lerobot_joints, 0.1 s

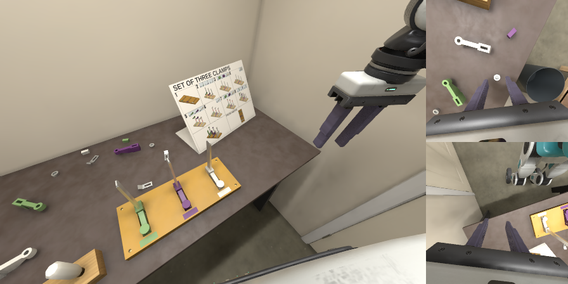R joints 111 80 -85 119 -74 110 -130, 339 -370 1068, 0 0 -100, 15 99 0, 50. L joints 94 96 -102 91 -90 82 -136, 330 599 887, 0 0 -100, -76 64 0, 50. Torso joints 367. Base. Camera 149 -18 1337, 68 -15 -72, -22 -97 0
{"right_j1.pos": 110.8, "right_j2.pos": 80.3, "right_j3.pos": -85.2, "right_j4.pos": 119.2, "right_j5.pos": -73.9, "right_j6.pos": 109.8, "right_j7.pos": -129.6, "right_grip.pos": 39, "left_j1.pos": 94.0, "left_j2.pos": 96.3, "left_j3.pos": -101.7, "left_j4.pos": 90.7, "left_j5.pos": -90.5, "left_j6.pos": 82.2, "left_j7.pos": -135.6, "left_grip.pos": 39, "t1.pos": 366.8, "forward.pos": 0.0, "left.pos": 0.0, "turn_left.pos": 0.0}

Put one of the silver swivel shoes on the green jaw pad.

{"right_j1.pos": 110.8, "right_j2.pos": 80.3, "right_j3.pos": -85.2, "right_j4.pos": 119.2, "right_j5.pos": -73.9, "right_j6.pos": 109.8, "right_j7.pos": -129.6, "right_grip.pos": 39, "left_j1.pos": 93.7, "left_j2.pos": 96.1, "left_j3.pos": -102.0, "left_j4.pos": 90.5, "left_j5.pos": -90.4, "left_j6.pos": 81.6, "left_j7.pos": -135.6, "left_grip.pos": 39, "t1.pos": 366.8, "forward.pos": 0.0, "left.pos": 0.0, "turn_left.pos": 0.0}
